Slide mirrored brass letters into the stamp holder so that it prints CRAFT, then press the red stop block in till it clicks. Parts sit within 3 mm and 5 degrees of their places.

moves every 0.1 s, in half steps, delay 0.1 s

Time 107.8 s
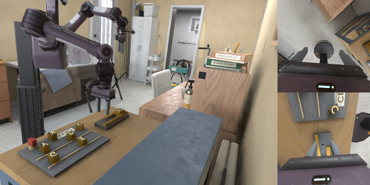C517 R466597458500600500413500550044e399495447 L473536609500600500524500403110e402463640

R433496406
R433498406500502500500
R435498406
R435498406
R433496406
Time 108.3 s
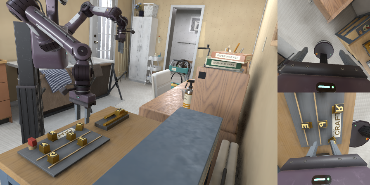C517 R448597432500600500414500550044e388483450 L473536609500600500524500403110e402463640

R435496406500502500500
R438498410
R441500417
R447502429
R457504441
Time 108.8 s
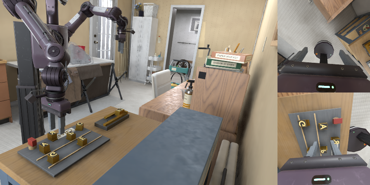C517 R432597408500600500414500551044e385482451 L473536608500600500524500403110e402463640

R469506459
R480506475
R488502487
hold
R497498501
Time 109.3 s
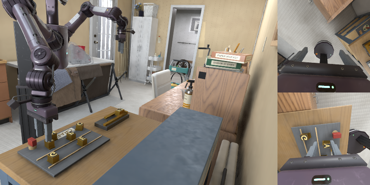C517 R427599401500600500414500551044e385484450 L473536608500600500524500403110e402463640

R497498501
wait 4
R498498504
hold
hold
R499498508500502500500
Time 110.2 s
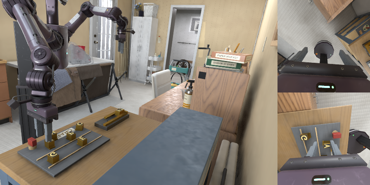C517 R427599401500600500414500551044e385484450 L473536609500600500524500403110e402463640

R498498514500504500500
R502498522500506500500
R501498529498508499500
R499498528500508500500
R499498523500508500500
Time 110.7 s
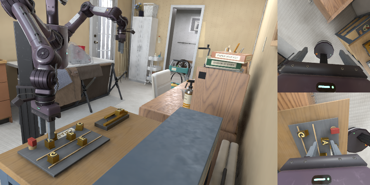C517 R428599406500600500417500556044e383482450 L473536609500600500524500403110e402463640

R500498515
R499498508
hold
hold
R499506502
R499514502
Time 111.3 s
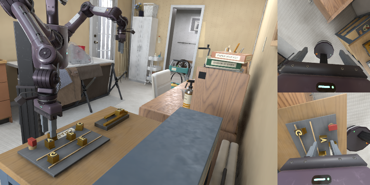C517 R428599408500600500418500558044e383482450 L473536608500600500524500403110e402463640

R499526502
R497536501
R497534501
R497526501500500500474
R497514501
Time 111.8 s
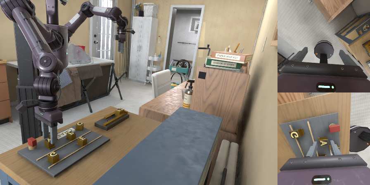C517 R429607408500600500418500558044e385487448 L473536608500600500524500403110e402463640

R499506502
hold
hold
hold
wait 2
R497480501
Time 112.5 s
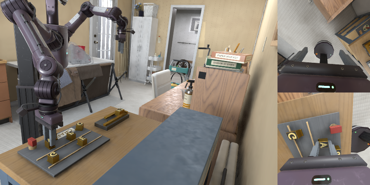C517 R429609408499600500418500558029e385488448 L473536609500600500524500403110e402463640

R497458501
R497440503
R499434508501496498500
R508448516501476498500
R519472527500454500500
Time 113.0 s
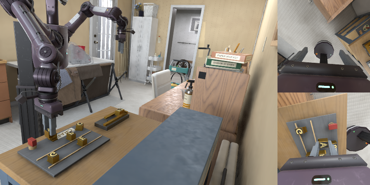C517 R430595410500600500414500551029e382480452 L473536609500600500524500403110e402463640

R531490541500432500500
R539496553500412500500
R542498560500402500500
R543496563500400500500
R542496562500400500500
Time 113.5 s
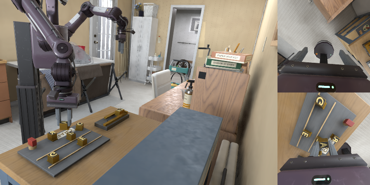C517 R441594424500600500404500472029e390474456 L473536608500600500524500403110e402463640

R544496561501400498500
R544498561503400499500
R542498560500400500500
R542498560500400500500e551486529
R544496561501400498500e549490529
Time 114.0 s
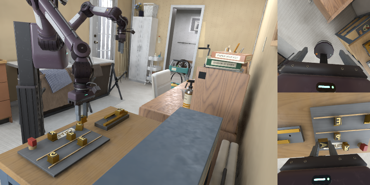C517 R454594440500600500468500405029e402470463 L473536608500600500524500403110e402463640

R543496563503398499500e537502515
R542496560500400500500e528512501
R541498558500404500500e526516495
R538498555501408498500e531514504
R534498549501420498500e528512505
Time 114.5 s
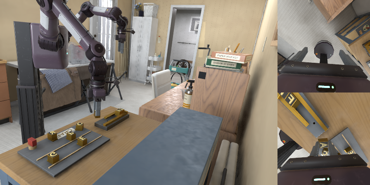C517 R466595456500600500558500418029e410471465 L473536608500600500524500403110e402463640

R528496542500434500500e526512504
R520502530500450500500e526510506
R511508520500466500500
R505508513500482500500
R500506506501492498500
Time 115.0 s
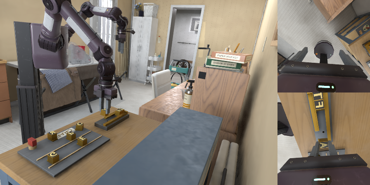C517 R472596464500600500586500449029e415473466 L473536609500600500524500403110e402463640

R498504504
R497500501500500500500
hold
hold
hold
R497510503
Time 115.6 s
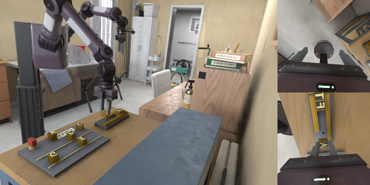C517 R472597464500600500587500451029e416474466 L473536609500600500524500403110e402463640

R497522503
R497532501500498500500
R497534501
R500524500
R504512502
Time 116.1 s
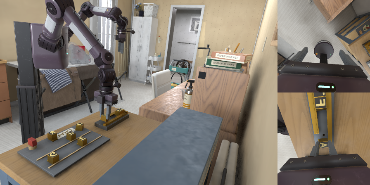C517 R472605464500600500587500451029e420479465 L473536608500600500524500403110e402463640

R508502512
R513498527
R521498539
R525498549
R528498553
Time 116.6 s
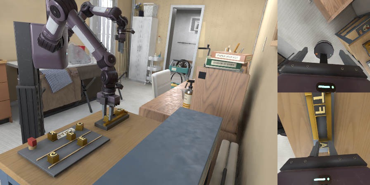C517 R476606470500600500587500451029e424480467 L473536608500600500524500403110e402463640

R526500552
R522500546
R517500537
R513500527
R508500518500500500515e512512503
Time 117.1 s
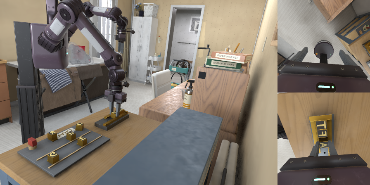C517 R483606482500600500587500451029e430481472 L473536609500600500524500403110e402463640

R502500512
R500500506
hold
R498500504
hold
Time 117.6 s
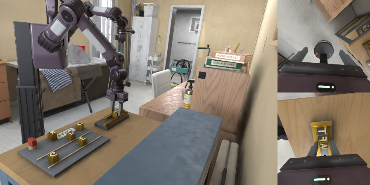C517 R484606484500600500587500451044e431482471 L473536608500600500524500403110e402463640

hold
hold
hold
hold
hold
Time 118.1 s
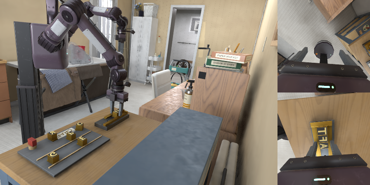C517 R484606484500600500587500451044e431482471 L473536608500600500524500403110e402463640

R497484501
R497470501
R496460500
R491458496
R480466481
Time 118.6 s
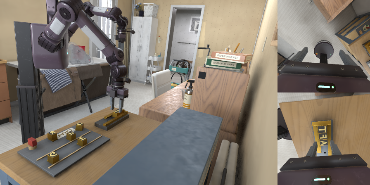C517 R483599484500600500587500451044e426478471 L473536609500600500524500403110e402463640

R462480461
R441492439500502500500
R424496421
R416498414
R414498413500502500500
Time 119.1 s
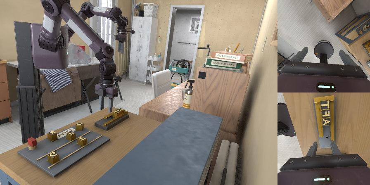C517 R467597466500600500587500450044e410474463 L473536608500600500524500403110e402463640

R414498413
R414498413
R415498411499502502500
R414498413
R418498415
